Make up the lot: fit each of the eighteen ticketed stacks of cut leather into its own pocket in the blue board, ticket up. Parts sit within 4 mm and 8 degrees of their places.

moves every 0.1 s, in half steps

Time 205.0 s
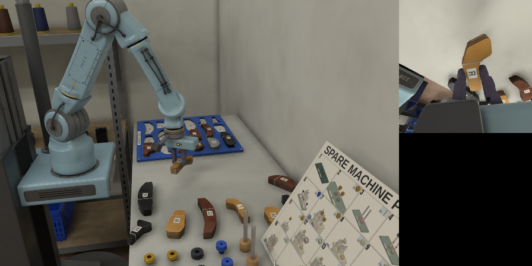C522 R476630516500600500591500459023e433509513

R525500624500568500500
R525500628500568500500
R525500628500568500500
R528500629500568500500
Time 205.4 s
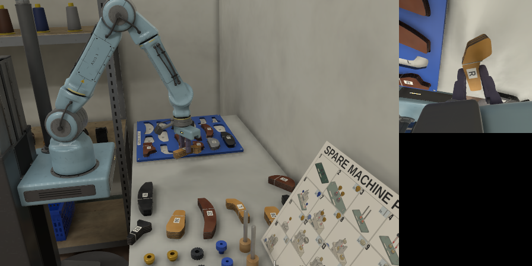C522 R481630543500600500560500420023e438510533

R526500626502568499500
R525500628502570499500
R525498628500568500500
R528500629501568502500
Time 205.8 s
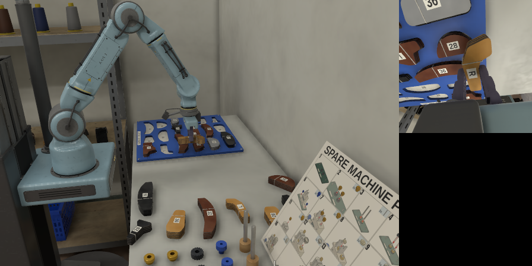C522 R486630570500600500512500401023e439515553

R526500626500568500500
R526500626502568499500
R525500628502568499500
R525500624500568500500
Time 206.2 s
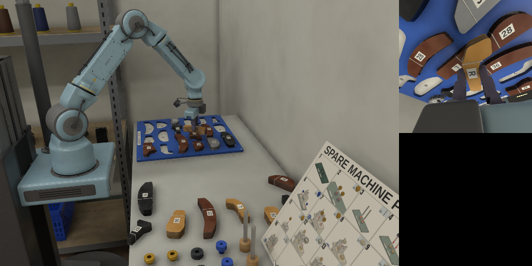C522 R491630598500600500462500408023e438523573

R526500626500568500500
R527500627502568499500
R527500627502568499500
R525500624502566499500
